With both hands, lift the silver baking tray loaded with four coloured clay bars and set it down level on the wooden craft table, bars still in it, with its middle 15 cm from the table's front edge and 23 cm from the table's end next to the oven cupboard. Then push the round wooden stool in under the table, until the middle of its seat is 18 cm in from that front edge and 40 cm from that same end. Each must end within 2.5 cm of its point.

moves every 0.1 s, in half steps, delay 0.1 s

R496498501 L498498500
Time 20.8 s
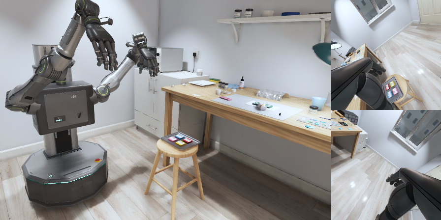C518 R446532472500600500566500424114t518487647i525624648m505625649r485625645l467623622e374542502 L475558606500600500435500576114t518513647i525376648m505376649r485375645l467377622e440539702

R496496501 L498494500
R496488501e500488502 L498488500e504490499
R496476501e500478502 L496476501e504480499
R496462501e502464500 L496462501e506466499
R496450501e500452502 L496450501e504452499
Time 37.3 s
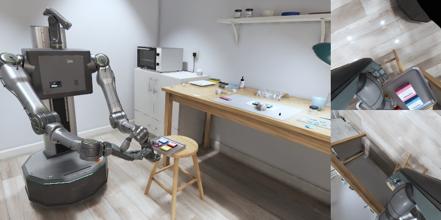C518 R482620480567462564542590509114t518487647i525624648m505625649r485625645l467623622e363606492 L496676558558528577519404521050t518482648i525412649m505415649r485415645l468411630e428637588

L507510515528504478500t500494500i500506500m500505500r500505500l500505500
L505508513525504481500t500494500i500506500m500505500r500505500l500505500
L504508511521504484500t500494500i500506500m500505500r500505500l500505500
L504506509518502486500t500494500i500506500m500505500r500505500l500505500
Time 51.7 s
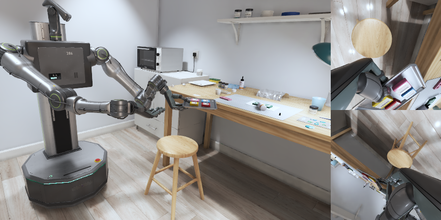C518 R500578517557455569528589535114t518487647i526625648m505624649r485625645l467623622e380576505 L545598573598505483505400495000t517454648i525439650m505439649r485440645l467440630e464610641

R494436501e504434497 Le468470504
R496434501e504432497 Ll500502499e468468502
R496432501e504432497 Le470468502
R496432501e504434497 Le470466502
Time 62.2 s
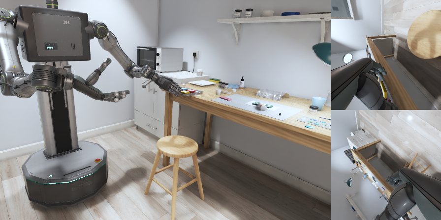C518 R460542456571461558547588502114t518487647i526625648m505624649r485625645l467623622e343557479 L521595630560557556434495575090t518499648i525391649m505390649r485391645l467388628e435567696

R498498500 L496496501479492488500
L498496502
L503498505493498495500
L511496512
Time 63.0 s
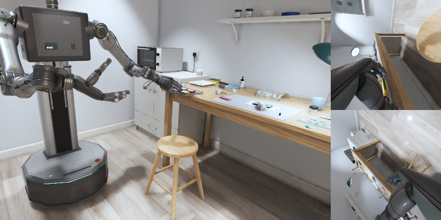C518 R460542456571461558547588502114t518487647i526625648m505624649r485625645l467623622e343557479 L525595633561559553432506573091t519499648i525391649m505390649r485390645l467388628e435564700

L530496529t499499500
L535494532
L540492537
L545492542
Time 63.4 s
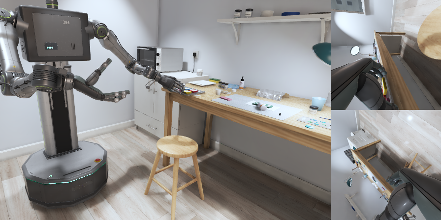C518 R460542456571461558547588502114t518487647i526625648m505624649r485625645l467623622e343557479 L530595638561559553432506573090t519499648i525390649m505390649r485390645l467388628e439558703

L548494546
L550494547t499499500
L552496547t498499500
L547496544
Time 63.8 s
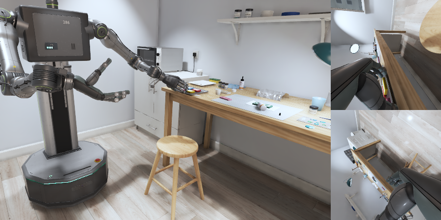C518 R460542456571461558547588502114t518487647i526625648m505624649r485625645l467623622e343557479 L538594644561559553432506573090t518498648i525390649m505390649r485390645l467388628e443549708

L545496540
L537496533t499500500
L530496529
L520496518i499500500
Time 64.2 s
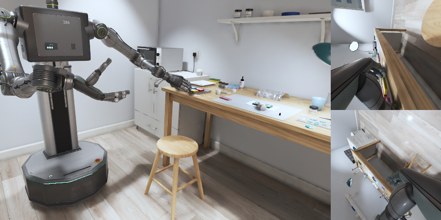C518 R460542456571461558547588502114t518487647i526625648m505624649r485625645l467623622e343557479 L544595650561559553432506573090t517498648i525390649m505390649r485390645l467388628e446544710

hold
L503496505
hold
hold
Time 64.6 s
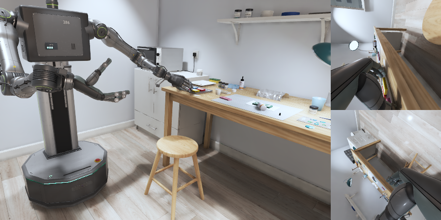C518 R460542456571461558547588502114t518487647i526625648m505624649r485625645l467623622e343557479 L546594651561559553432506573090t517498648i525390649m505390649r485390645l467388628e446542710

Li500500501
L496496501t500502500i500499501m500499500r500498500l500499499
L491496496t500506500i500495500m500495500r500495500l500496498
L484494489t500509500i500490499m500492500r500492500l500493497
L473488479t501510500i500489499m500489500r500490500
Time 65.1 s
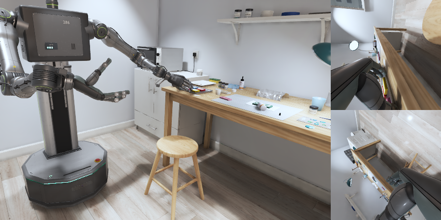C518 R460542456571461558547588502114t518487647i526625648m505624649r485625645l467623622e343557479 L545594651561559553432506573097t517502648i525387650m505387649r485386645l468389628e446543710

L464480471t501509499i500494500m500490500r500490500l499492496
L453466460i500495499m500493500l499493496
L448460455l499495497
L452466452496494501500
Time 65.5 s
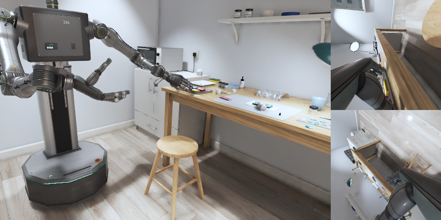C518 R460542456571461558547588502114t518487647i526625648m505624649r485625645l467623622e343557479 L540592647561559553432506573114t518512647i525377649m504376649r485375645l468381625e445544709

L462478451492488502500i500498499
L466492443487480505500
L466500433483474505500
L461506418479468506500
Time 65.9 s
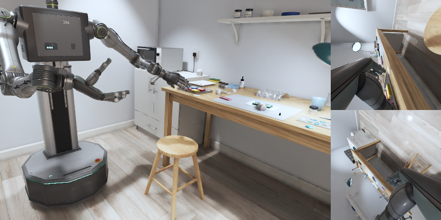C518 R460542456571461558547588502114t518487647i526625648m505624649r485625645l467623622e343557479 L534589639558562554428508568114t518513647i525380650m504375649r485375645l467381624e446552703

L455510405475464507500
L451514398473460507500
L450518394471458508500
L450522392471458508500
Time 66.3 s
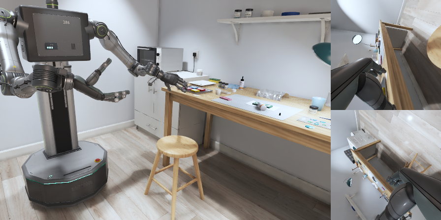C518 R460542456571461558547588502114t518487647i526625648m505624649r485625645l467623622e343557479 L528591625545571554416513552114t518513647i525381650m505375649r485375645l467381624e444570683

L448528392471458508500
L448532392471458508500
L448536392471458508500
L448538392471458508500
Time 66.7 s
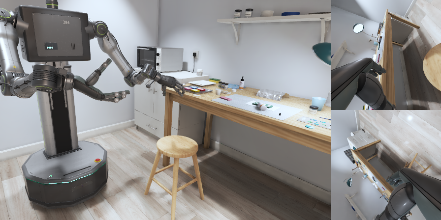C518 R460542456571461558547588502114t518487647i526625648m505624649r485625645l467623622e343557479 L520596609530581551406516530114t518513647i525381650m505375649r485375645l467381624e439583658

L448542392471456508500
L448546394471456508500
L448552394471458506500
L448556394471458506500
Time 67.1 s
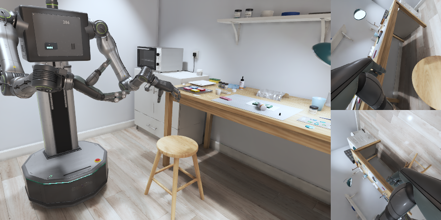C518 R460542456571461558547588502114t518487647i526625648m505624649r485625645l467623622e343557479 L512603592516589543401515505114t518513647i525381650m505375649r485375645l467381624e434589637

L446560394471458506500
L447564396471458508500
L447568396469458508500
L447572396469458508500
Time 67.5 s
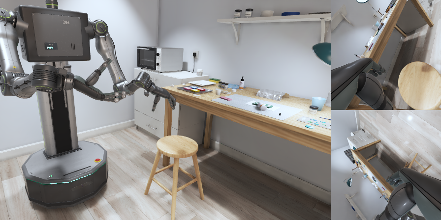C518 R460542456571461558547588502114t518487647i526625648m505624649r485625645l467623622e343557479 L504613576505595531402511481114t518513647i525381650m505375649r485375645l467381624e428591620

L447576398469458508500
L447580398469458508500
L447584398471458508500
L448586400471458506500
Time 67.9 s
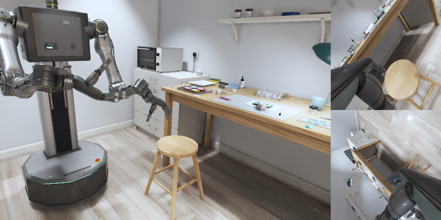C518 R460542456571461558547588502114t518487647i526625648m505624649r485625645l467623622e343557479 L496625560495599515409502459114t518513647i525381650m505375649r485375645l467381624e424590607

L451586406473460505500
L455580415474464505500
L459572427477470507500
L468556441480476504500
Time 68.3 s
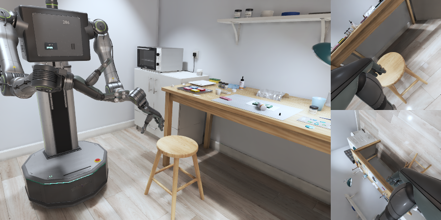C518 R460542456571461558547588502114t518487647i526625648m505624649r485625645l467623622e343557479 L489639545491600500419493441114t518513647i525381650m505375649r485375645l467381624e421588598

L473544456484482503500
L484526473490488502500
hold
hold
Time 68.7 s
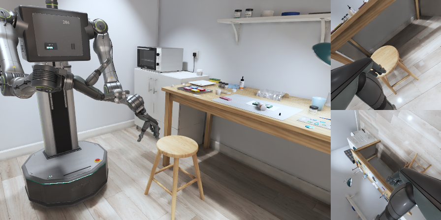C518 R460542456571461558547588502114t518487647i526625648m505624649r485625645l467623622e343557479 L486646537489599492426487435114t518513647i525381650m505375649r485375645l467381624e421587595

hold
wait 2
R498504502 L498504502
R498512502e504510497 L498514502e504512497
R498526502e504524497 L498526502e504526497
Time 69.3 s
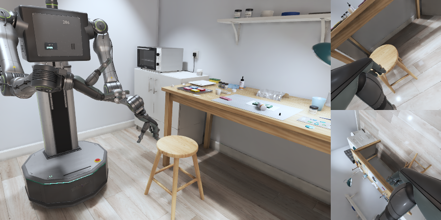C518 R460542456571461558547588502114t518487647i526625648m505624649r485625645l467623622e343557479 L486646537489599491426486434114t518513647i525381650m505375649r485375645l467381624e421587595

R498542502e504540497 L498540500e504544497
R498554500e504550497 L498554500e503552495
R498566500e502556500 L498566500e503556495
R498568500e502558500 L498568500e503558495
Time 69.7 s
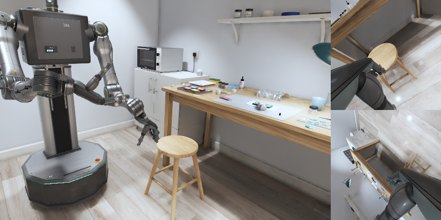C518 R460549456571461558547588502114t518487647i526625648m505624649r485625645l467623622e343565479 L485653537489599491426486434114t518513647i525381650m505375649r485375645l467381624e420594595

R498568502e502560500 L498568500e504558497
R498564502e504558499 L500564500e504560497
R498562502e504558499 L500562500e504560497
R498560502e504558497 L500560500e504560497
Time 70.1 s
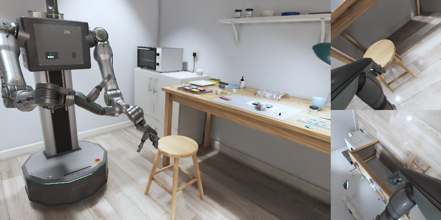C518 R460559456571461558547588502114t518487647i526625648m505624649r485625645l467623622e343574480 L485663537489599491426486434114t518513647i525381650m505375649r485375645l467381624e421603595

R498560502e504558497 L498560502e504560497
R498558502e504558497 L498558502e504560497
R498558502e504558497 L498558502e504560497
R498558500e504558497 L500558500e504560497
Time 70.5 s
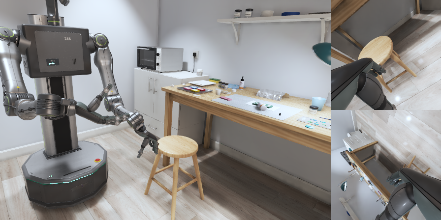C518 R460569456571461558547588502114t518487647i526625648m505624649r485625645l467623622e343584480 L485673537489599491426486434114t518513647i525381650m505375649r485375645l467381624e421613595

R498562500e502558498 L500562500e504560497
R498560500e502558498 L500562500e504560497
R498562500e502558498 L498562500e504560497
R498560502e502558500 L498560500e502560498
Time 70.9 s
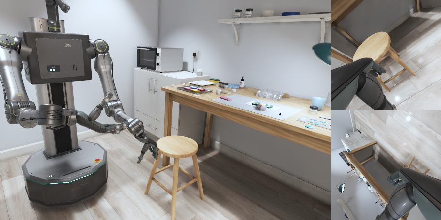C518 R460577456571461558547588502114t518487647i526625648m505624649r485625645l467623622e343591480 L485681537489599491426486434114t518513647i525381650m505375649r485375645l467381624e421620594

R498558502e502558498 L498558500e502560498
R498558502e502558498 L498558500e502560498
R498556502e502558498 L500556502e504560497
R498552502e504556497 L500552502e504560497
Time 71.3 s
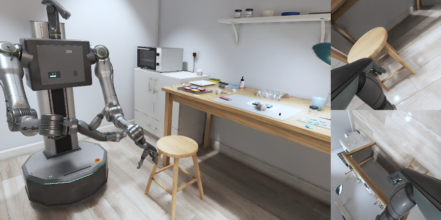C518 R460586456571461558547588502114t518487647i526625648m505624649r485625645l467623622e343600480 L485690537489599491426486434114t518513647i525381650m505375649r485375645l467381624e421629594

R498542500e503550495 L500542502e504556497
R498528500e503536495 L500528500e502540498
hold
hold
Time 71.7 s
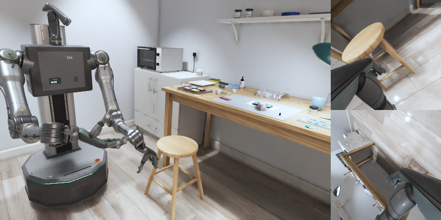C518 R460594456571461558547588502114t518487647i526625648m505624649r485625645l467623622e344609479 L485698537489599491426486434114t518513647i525381650m505375649r485375645l467381624e421639595

hold
hold
hold
R498504502 L498504500
R498512502e502510500 L498512502e502510498
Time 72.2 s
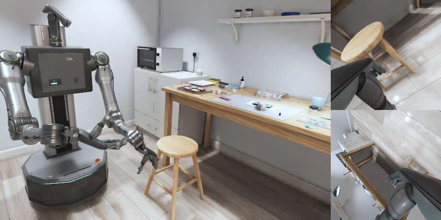C518 R460594456571461558547588502114t518487647i526625648m505624649r485625645l467623622e344609479 L485698537489599491426486434114t518513647i525381650m505375649r485375645l467381624e421639594

R498524502e502522500 L498524502e502524498
R498538500e502538498 L498540502e502540498
R498552500e502550500 L500552500e502550498
R498564500e502556500 L500564500e502556498
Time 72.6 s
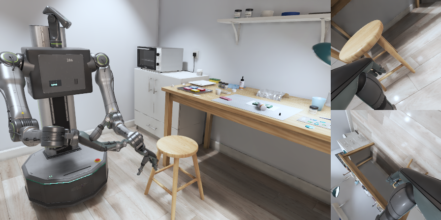C518 R460597456571461558547588502114t518487647i526625648m505624649r485625645l467623622e344612479 L485701537489599491426486434114t518513647i525381650m505375649r485375645l467381624e421642595

R498570502e502560502 L500570500e504558497
R498568502e502560502 L500568500e502558498
R498562502e502558500 L500564500e502558498
R498560500e502558500 L500560500e502558498
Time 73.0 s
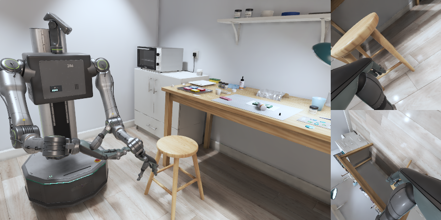C518 R460609456571461558547588502114t518487647i526625648m505624649r485625645l467623622e343624480 L485713537489599491426486434114t518513647i525381650m505375649r485375645l467381624e421653594

R498560500e502558500 L498558500e502560498
R498560500e502558500 L498560500e502560498
R498558500e502558498 L498558500e502560498
R498558502e502558500 L500558500e502560498
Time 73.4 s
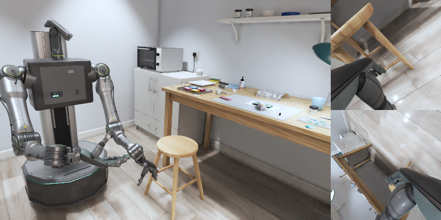C518 R460618456571461558547588502114t518487647i526625648m505624649r485625645l467623622e343633480 L485722537489599491426486434114t518513647i525381650m505375649r485375645l467381624e421662594

R498558502e504558499 L500558500e502560498
R500558502e504558499 L500558500e502560498
R500558502e504558499 L500558502e502560500
R500558500e504558499 L500558502e502560500
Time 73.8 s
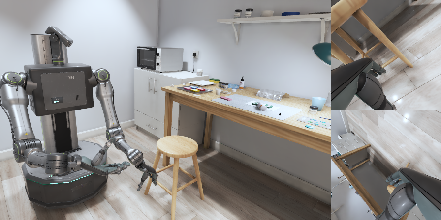C518 R460627456571461558547588502114t518487647i526625648m505624649r485625645l467623622e343642480 L485731537489599491426486434114t518513647i525381650m505375649r485375645l467381624e421671594

R498558500e502558500 L500558502e502560500
R498558500e502558498 L498558500e502560498
R498560500e502560500 L498560500e502560498
R498558502e502560500 L498560500e502560498
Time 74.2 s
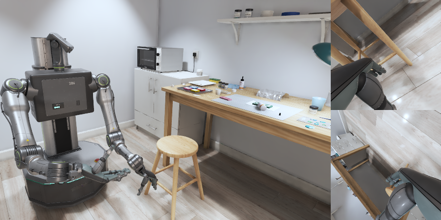C518 R460636456571461558547588502114t518487647i526625648m505624649r485625645l467623622e344651480 L485740537489599491426486434114t518513647i525381650m505375649r485375645l467381624e421680594

R498556502e502558500 L500556500e502560498
R498546502e502556498 L500548500e502560500
R498536500e504544497 L500534500e502550500
L500520500
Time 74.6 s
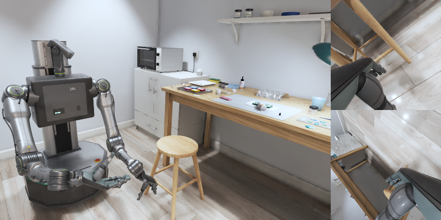C518 R460645456571461558547588502114t518487647i526625648m505624649r485625645l467623622e344660479 L485749537489599491426486434114t518513647i525381650m505375649r485375645l467381624e421689594

hold
hold
hold
L510502510
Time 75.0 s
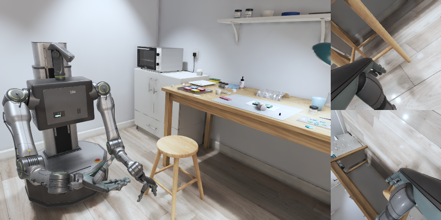C518 R460646456571461558547588502114t518487647i526625648m505624649r485625645l467623622e344662479 L485751537489599491426486434114t518513647i525381650m505375649r485375645l467381624e421691594

R500500502 L522502518
L532502528
L537502531
L537500531
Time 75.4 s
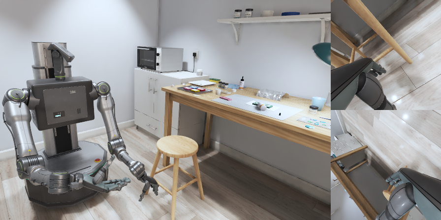C518 R460647456571461558547588502114t518487647i526625648m505624649r485625645l467623622e344662479 L489751540489599491426486434114t518513647i525381650m505375649r485375645l467381624e424691597

L534500530498500498500
L532500528
L532498528
L534498530
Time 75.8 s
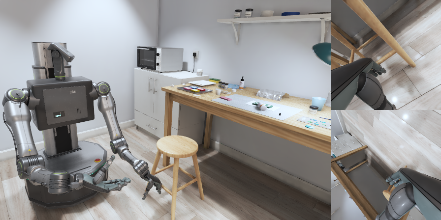C518 R460647456571461558547588502114t518487647i526625648m505624649r485625645l467623622e344662479 L494751544490599490426486434114t518513647i525381650m504377650r485375645l467381624e427691601

L539498533
L550500545m501492499
R498500500 L564502557m501486498
R500498502 L582504573m502480497r501492498
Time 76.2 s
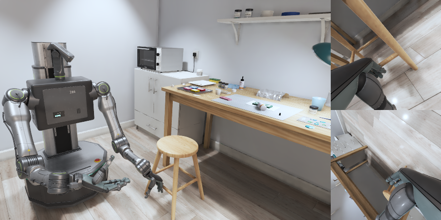C518 R459647456571461558547588502114t518487647i526625648m505624649r485625645l467623622e343662479 L498751547490599490427486434108t518513647i525381650m504393652r485384647l467381624e430691602

R503498504 L593504588m502475496r501488497
L601506596m502472495r500485496
L601506598m501469493r500484495
L601506598m500467492r499485495
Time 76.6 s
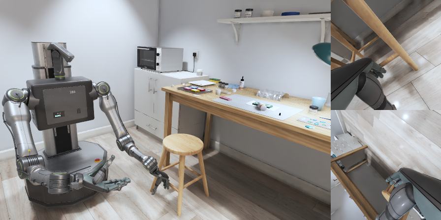C518 R460647456571461558547588502114t518487647i526625648m505624649r485625645l467623622e344661479 L511751559491599491427488433113t518513647i525381650m506382651r486374645l467381624e439689610

R498498500 L595502589m500474492r499492497
R496498499 L592498586m500478493
L594498585m499480493r500501500
L597498587m499482494r500506502
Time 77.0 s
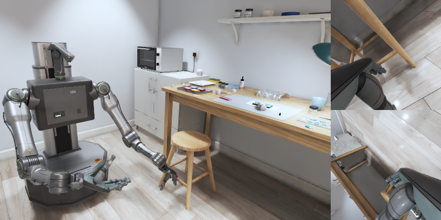C518 R460647456571461558547588502114t518487647i526625648m505624649r485625645l467623622e344662479 L524752570490599491426486434114t518513647i525381650m506373649r485367642l467381624e448685619

R498498500 L597498589m499483494r500507503
L598496591r500506502
L596496591m499485495
L596496591
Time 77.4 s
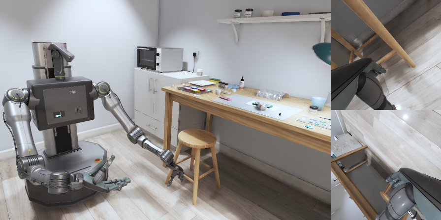C518 R460647456571461558547588502114t518487647i526625648m505624649r485625645l467623622e344662479 L537752582490599491426486434114t518513647i525381650m505372648r485375644l467381624e457680624

R498498500 L595496589m499486495
L590498586
L586498583m500487496
L576498577
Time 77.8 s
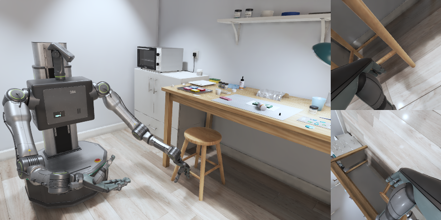C518 R460647456571461558547588502114t518487647i526625648m505624649r485625645l467623622e344662479 L550751593490599490426486434114t518513647i525381650m504373648r485375644l467381624e465673626

L567498568m500487496
L554498559
L544498548m500487496
L532498537
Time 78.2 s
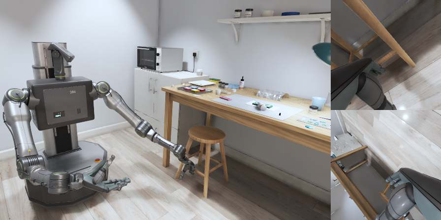C518 R460647456571461558547588502114t518487647i526625648m505624649r485625645l467623622e344662479 L558751600490599491426486434114t518513647i525381650m505375649r485375644l467381624e470667626

hold
hold
hold
Lm500485496
hold
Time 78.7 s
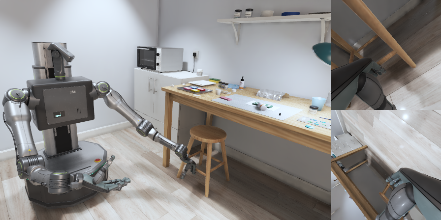C518 R460647456571461558547588502114t518487647i526625648m505624649r485625645l467623622e344662479 L560751602491599491426487434114t518513647i525381650m505377649r485375644l467381624e471666625

L502498512
L493498504m500484496
L478498492
L460494475
L445486458
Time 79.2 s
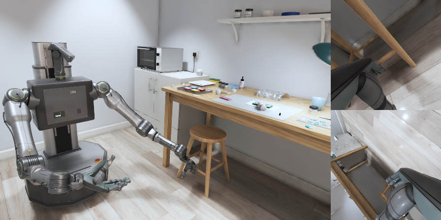C518 R460647456571461558547588502114t518487647i526625648m505624649r485625645l467623622e344662479 L558752601490599491426487434114t518513647i525381650m506366647r485375644l467381624e470668627

R498496500 L431472442m498496499
R496498499 L423460432m500510503
L426454435m500513503
L433454442m501512503
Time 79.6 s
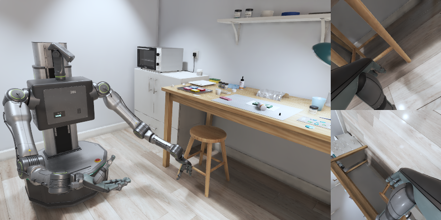C518 R460647456571461558547588502114t518487647i526625648m505624649r485625645l467623622e343662479 L548747592491599491426487434114t518513647i525381650m505370648r485375644l467381624e463674630

L446460454m500505501
R500498502 L459468467
L471478479
hold
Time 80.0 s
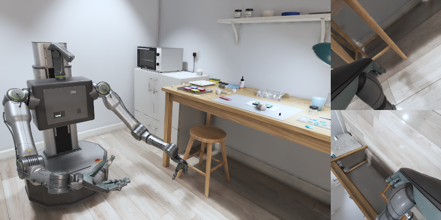C518 R460647456571461558547588502114t518487647i526625648m505624649r485625645l467623622e343662479 L541742586490599490426487434114t518513647i525381650m505375649r485375644l467381624e460677629

hold
hold
hold
hold
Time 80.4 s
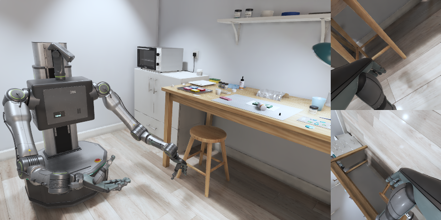C518 R460647456571461558547588502114t518487647i526625648m505624649r485625645l467623622e344662479 L540742585490599490426486434114t518513647i525381650m505375649r485375644l467381624e460678629

hold
hold
hold
L500496500
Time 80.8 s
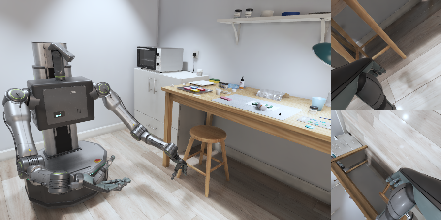C518 R460647456571461558547588502114t518487647i526625648m505624649r485625645l467623622e344662479 L540742585490599490426486434114t518513647i525381650m505375649r485375644l467381624e460678629

hold
